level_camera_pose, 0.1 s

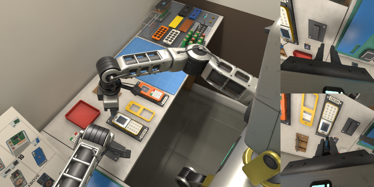R -79 650 426, 0 100 0, 6 0 -100, 16. L -118 698 274, -10 98 18, -47 11 -88, 20. Base. Camera 759, 2 79 61, 100 -3 0
R480663357500600500506500400016 L470675318490598518453511412020 B500500500

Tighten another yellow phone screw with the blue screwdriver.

R480663356500600500505500400000 L470674318
